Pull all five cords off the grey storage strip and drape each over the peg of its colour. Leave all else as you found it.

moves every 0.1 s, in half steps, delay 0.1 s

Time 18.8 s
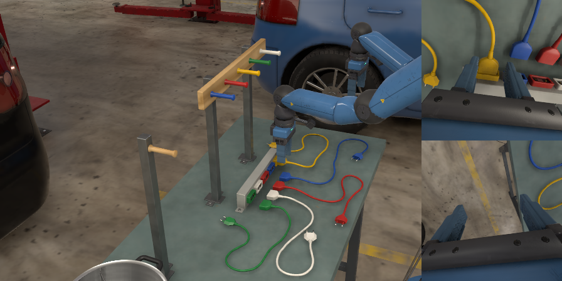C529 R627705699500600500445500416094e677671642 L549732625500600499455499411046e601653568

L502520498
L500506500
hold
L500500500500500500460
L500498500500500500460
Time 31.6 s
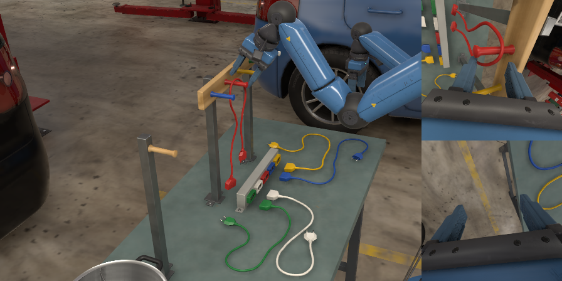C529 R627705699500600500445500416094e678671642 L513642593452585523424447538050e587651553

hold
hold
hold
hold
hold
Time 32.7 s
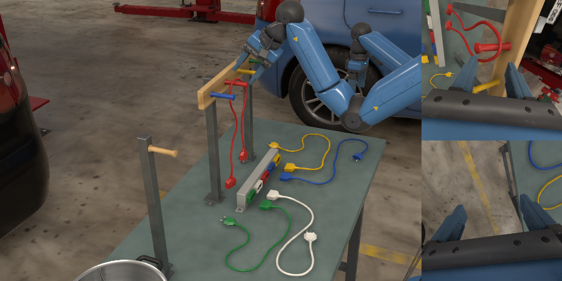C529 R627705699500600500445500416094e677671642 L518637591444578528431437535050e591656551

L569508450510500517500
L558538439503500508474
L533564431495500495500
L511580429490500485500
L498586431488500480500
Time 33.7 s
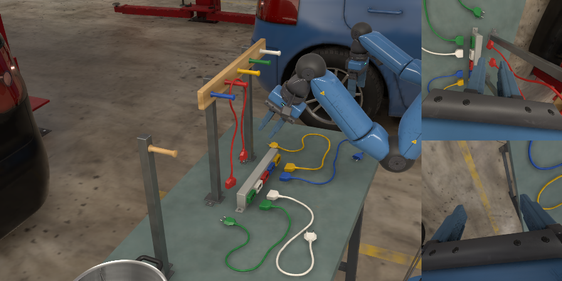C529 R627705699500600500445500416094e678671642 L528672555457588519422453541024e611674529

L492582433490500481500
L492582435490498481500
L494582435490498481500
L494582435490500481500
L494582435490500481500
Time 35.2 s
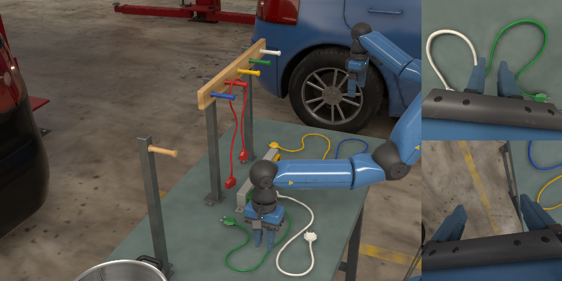C529 R627705699500600500445500416094e678671642 L523731513500600500411500546024e603670518

hold
hold
L500500502
L498500504
L498500502
hold
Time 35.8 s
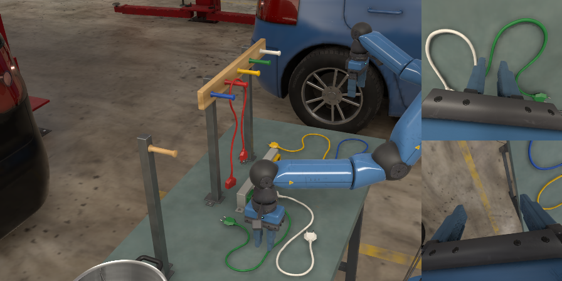C529 R627705699500600500445500416094e678671642 L523731514500600500411500546024e603670518

hold
L500524500
L502548500
L502550498
L500538498
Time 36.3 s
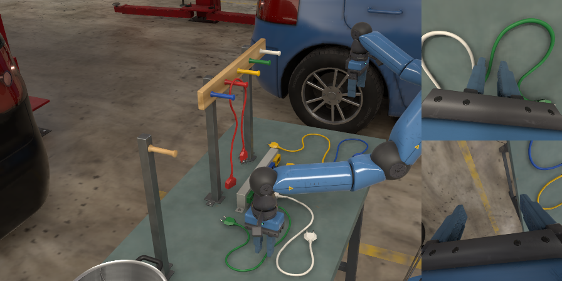C529 R627705699500600500445500416094e678671642 L523739514500600500411500546024e602670518

L500520500
hold
L500502500
L500502500500500500476
hold
hold
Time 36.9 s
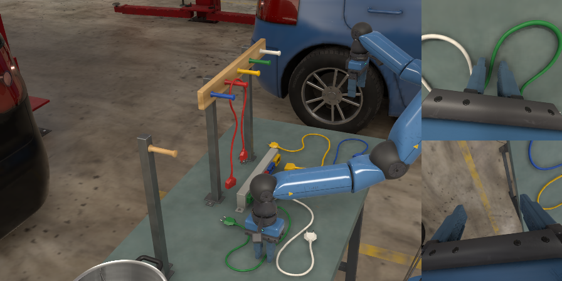C529 R627705699500600500445500416094e678671642 L523742514500600500411500546024e602669518

hold
hold
hold
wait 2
L500474502
L501444506500500504500
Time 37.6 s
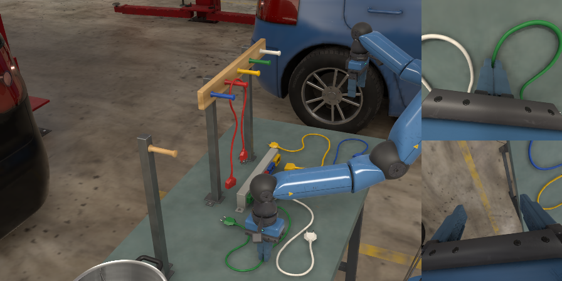C529 R627705699500600500445500416094e678671642 L523741514500600500411500546005e602670518

L504422515503500510500
L507410525506500515500
L508402529506500519500
L508400531508500519500
L508400531508500519500
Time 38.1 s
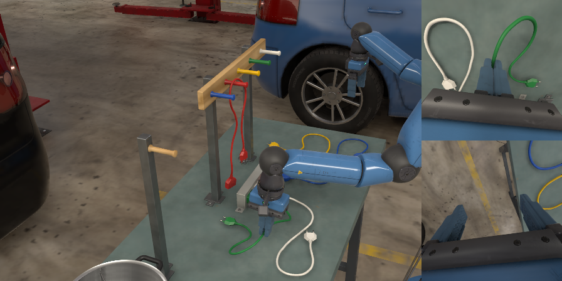C529 R627705699500600500445500416094e678671642 L524718520486599504412486546005e612674520

L508398533508500519500
L509398537508500517500
L511402540508502517500
L512406548510502519500
L513410554510500519500
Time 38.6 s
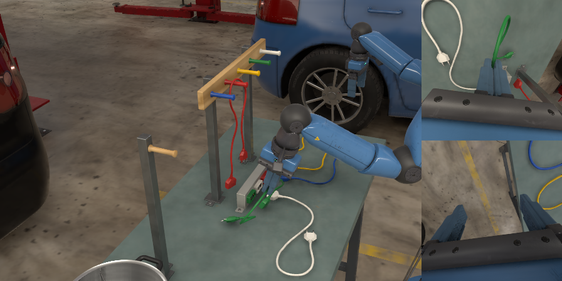C529 R627705699500600500445500416094e677671642 L527690530468594511417467544005e615675522

L515414560510500519500
L516418566512500520500
L517424573512502518500
L520430579512502516500
L522436585512500516500
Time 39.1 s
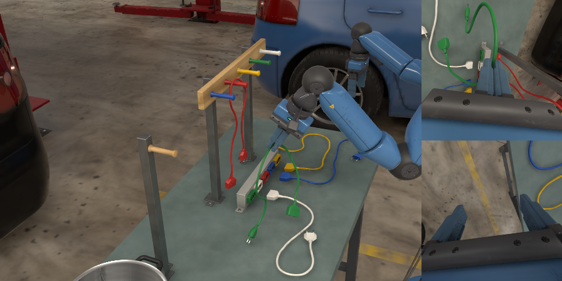C529 R627705699500600500445500416094e677671642 L532667548452585520425448540005e614675527

L523444590510500513500
L523450591511502511500
L523454593511502511500
L524458596509500509500
L524460596509500507500
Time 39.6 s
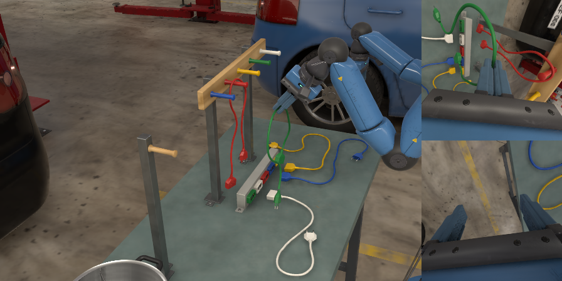C529 R627705699500600500445500416094e677671642 L538653574442577528432436535005e613673538

L524460596507500507500
L526460596507500509500
L526460596507502509500
L524460596507502509500
L522460595507500509500
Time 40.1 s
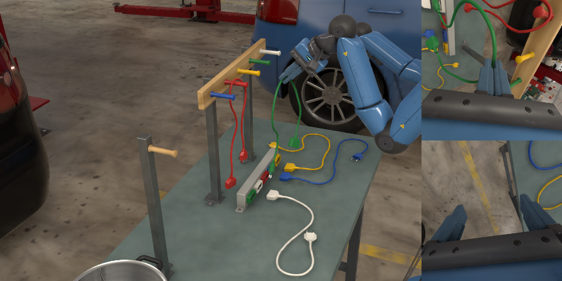C529 R627705699500600500445500416094e677671642 L545642601437570533437429531005e613668554

L517464593507500509500
L496472582502500500500
L475482571495500489500
L455492557490502481500
L442500545489502478500
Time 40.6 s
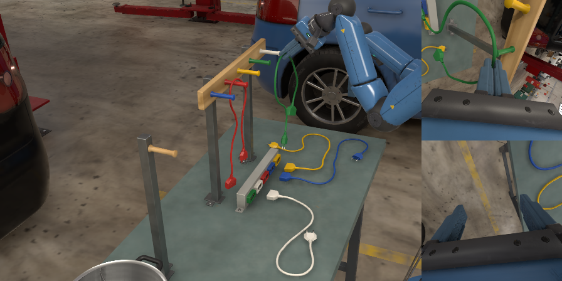C529 R628705699500600500445500416094e678671642 L544635624438571533436430530005e607657569

L445506538487500476500
L457506535487500474500
L470506529491502479500
L479508520492502483500
L489514511492500485500
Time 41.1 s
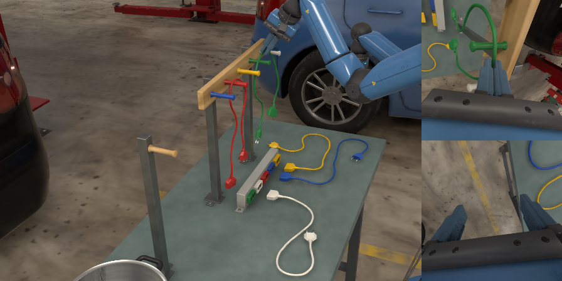C529 R627705699500600500445500416094e678671642 L532637634455586524423449538005e596641577

L493520505491500489519
L498516502
hold
L500500498500500500500
hold
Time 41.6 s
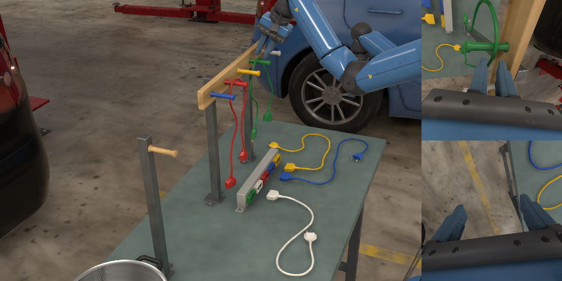C529 R627705699500600500445500416094e678671642 L531640635461590520420456540024e595639578

hold
L502500498500500500526
L511504495
L517508490
L511506495
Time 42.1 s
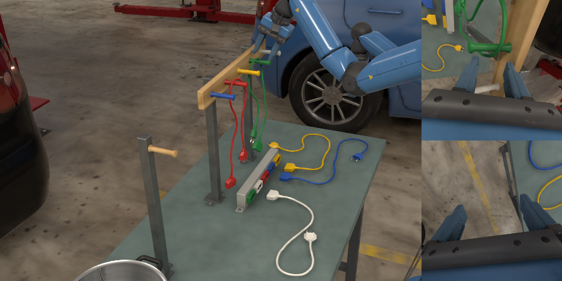C529 R627705699500600500445500416094e678671642 L533641634461590520420456540050e596641577

hold
L500500500
hold
hold
hold
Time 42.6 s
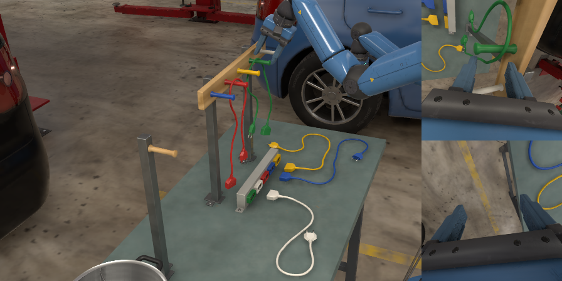C529 R627705699500600500445500416094e677671642 L533642634461590520420456540050e596641577

L502498498
hold
hold
hold
hold
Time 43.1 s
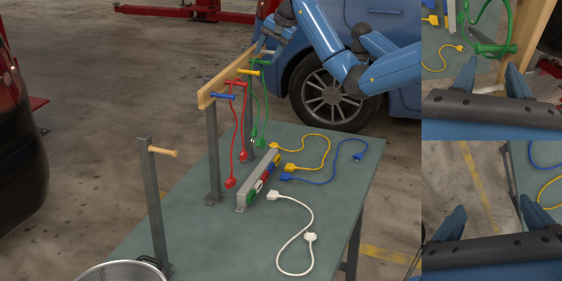C529 R627705699500600500445500416094e678671642 L534641634461590520420456540050e596642577

hold
hold
hold
hold
hold
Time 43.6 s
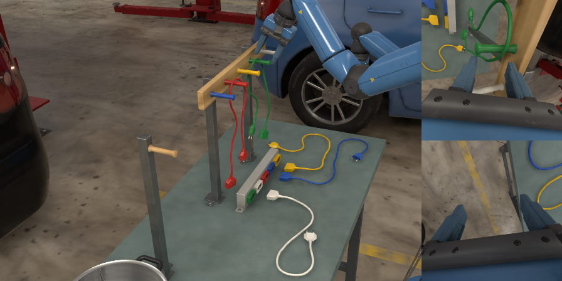C529 R627705699500600500445500416094e678671642 L534641634461590520420456540050e596642577

hold
hold
L506486497507500507500
L517472492514500514500
L534468484520500519500
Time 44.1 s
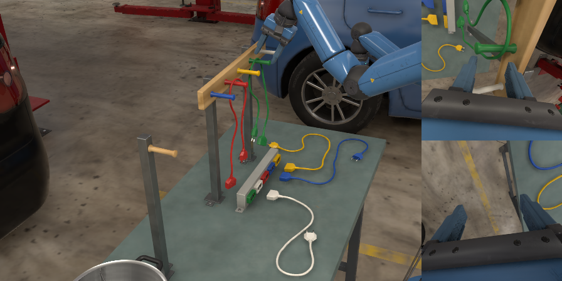C529 R627705699500600500445500416094e677671642 L535639633458588523421452539050e598644576

L554474474522500521500
L572500469518500516500
L580530470513500510474
L575560481504498497500
L565584492498498486500
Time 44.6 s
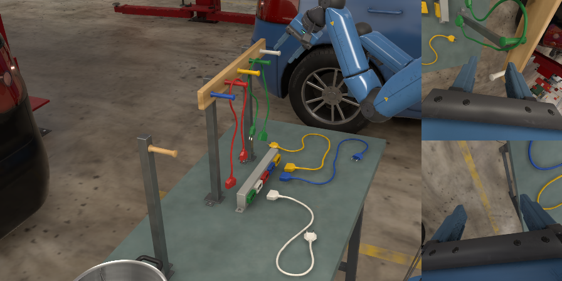C529 R627705699500600500445500416094e678671642 L552640626447576537429436529050e612661566

L554596501492498481500
L548600506491498479500
L547600508489498478500
L549598508489498478500
L550598506489496478500
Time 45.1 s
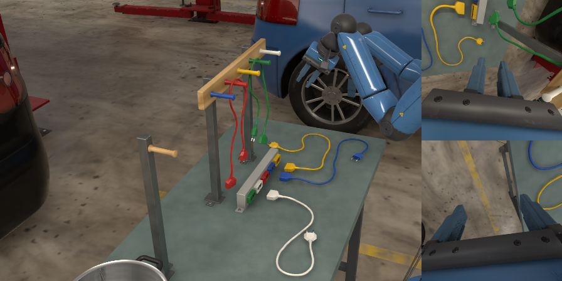C529 R627705699500600500445500416094e677671642 L567667627461587529418453532024e622669559

L548598506489496478500
L545596508488498480500
L547596508488498480500
L548596506488498480500
L546596506488498480500
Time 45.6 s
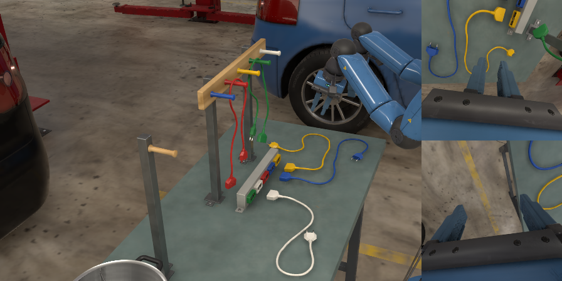C529 R627705699500600500445500416094e678671642 L580694629478596517410473534024e627672555

L545596508488496480500
L543596507486496480500
L538594505488498482500
L534590504490498487500
L526576503491498489500
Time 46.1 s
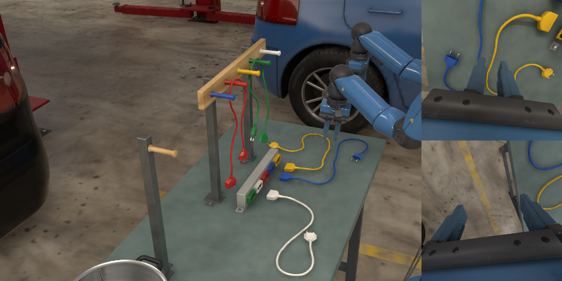C529 R627705699500600500445500416094e678671642 L591721631495600504406494533024e629671557

L520554502495498491500
L510528501497498496500
hold
hold
hold
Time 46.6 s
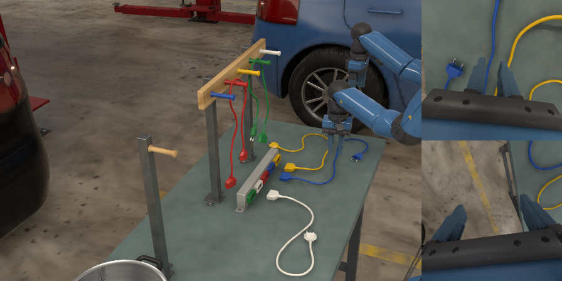C529 R627705699500600500445500416094e678671642 L595731631500600499405500532024e628670559

hold
hold
L500500500
L498502502
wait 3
L504522500500508500500
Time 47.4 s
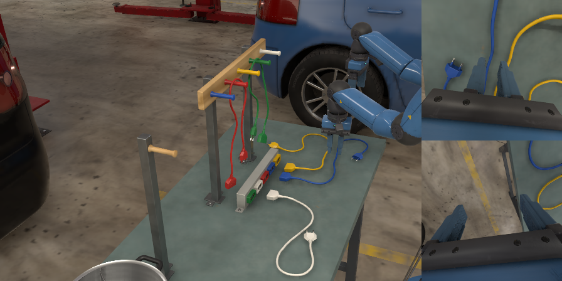C529 R627705699500600500445500416094e678671642 L594732632500600500405500532024e628670559

L504546502500516500500
L502548502500512500500
L502538500
L502522500
L500506500502500500500
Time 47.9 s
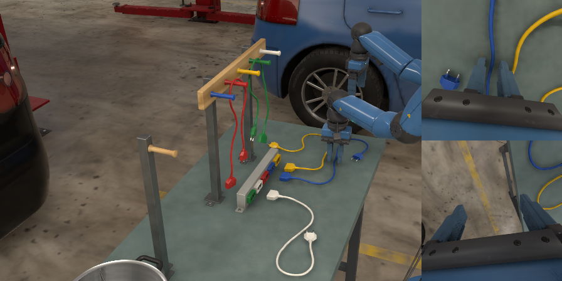C529 R627705699500600500445500416094e677671642 L595742632500600499408500539024e628670560

hold
L500502498500500500476
hold
hold
hold
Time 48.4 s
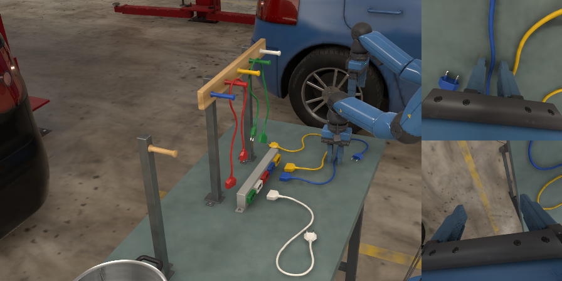C529 R627705699500600500445500416094e678671642 L595742632500600500408500539024e628670560

hold
hold
hold
hold
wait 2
L496474500
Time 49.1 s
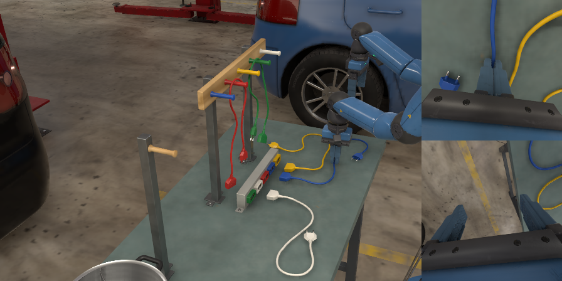C529 R627705699500600500445500416094e678671642 L595742632500600500408500539005e628670560

L494444497504500502500
L489422491507500509500
L484412480510500515500
L481404477512502518500
L479400477510502517500
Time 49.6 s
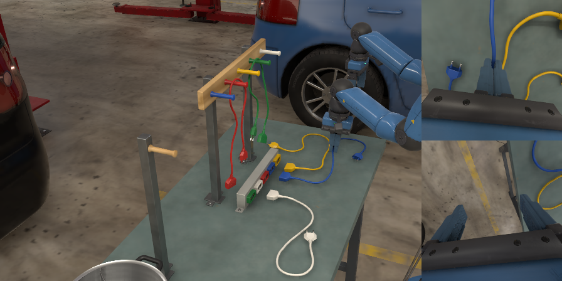C529 R627705699500600500445500416094e677671642 L592724629492599507408490539005e631674552

L477398477510500517500
L475398477512500518500
L473400474512500518500
L469402470510500519500
L466404466510500519500
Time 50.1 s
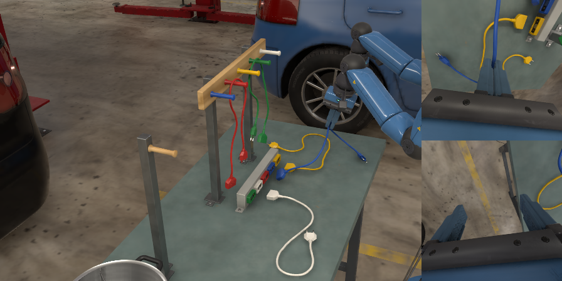C529 R627705699500600500445500416094e678671642 L585696622475595518412470537005e632676548

L460408461510500519500
L455414454509498521500
L452418450509498521500
L446424445509500521500
L441430442507500521500
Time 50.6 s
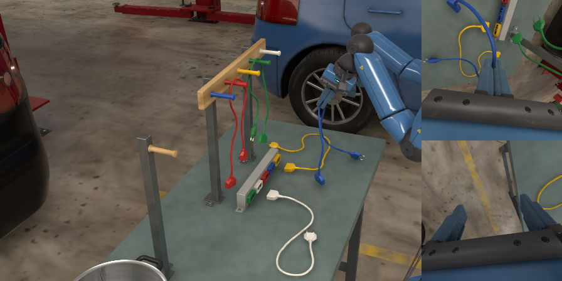C529 R627705699500600500445500416094e678671642 L573671610458586527420450533005e629676545

L439436438505500521500
L435442436504500519500
L434450433502500516500
L432456431500498514500
L430458429500498514500
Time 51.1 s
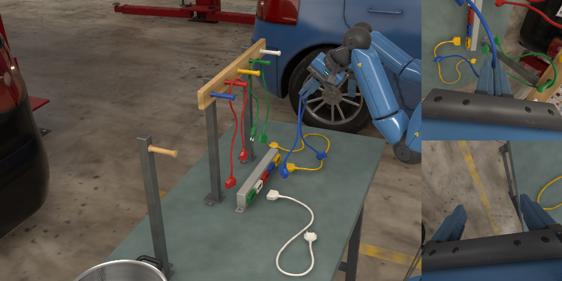C529 R627705699500600500445500416094e678671642 L555655592444577531430436531005e621675542

L430460429501500512500
L430460429501500512500
L432460429501500512500
L432460429503500512500
L430460429503500512500
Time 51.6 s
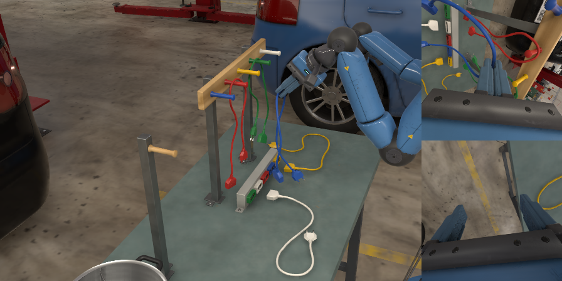C529 R627705699500600500445500416094e678671642 L536644573436569532438428530005e609672536

L430460431503500512500
L429464439503500512500
L427472459500500504500
L426482483495500491500
L427492505492500483500
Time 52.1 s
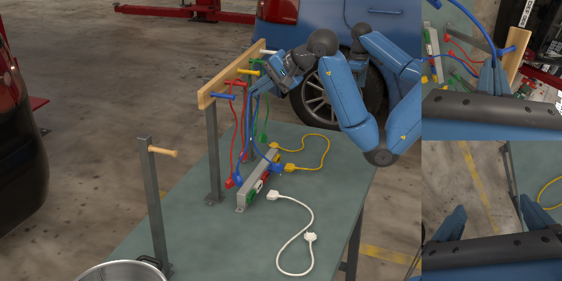C529 R627705699500600500445500416094e678671642 L515635557431565533443424530005e594664531

L429500517491500479500
L437504518489500478500
L448506514489498476500
L459506507491498479500
L471508503492500483500
